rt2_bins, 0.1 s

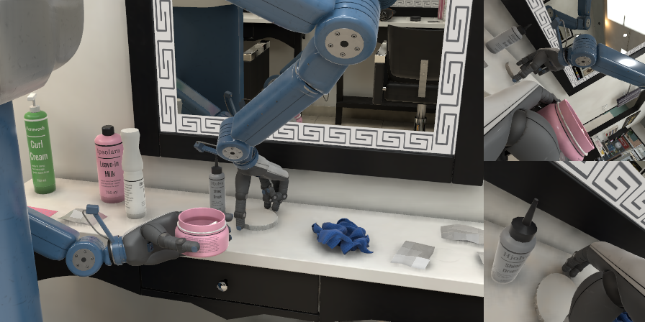R 482 -418 27, 0 1 -100, 94 -34 -1, 124, tips 22 -6 176, 34 139 178, 9 139 178, -14 57 94, -30 55 85. L 164 -391 119, -23 -96 14, -97 24 0, 109, tips 22 -4 178, 30 -142 179, 6 -126 179, -18 -132 172, -39 -129 154. Camera -983 -801 746, 90 26 -35, 27 -96 -1

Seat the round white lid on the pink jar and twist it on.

0 128 128 126 128 128 128 24 128 128 128 128 128 128 128 128 128 128 128 128 128 128 128 128 128 128 128 128 128 79 128 128 128 128 128 128 128 128 128 128 128 128 128 128 128
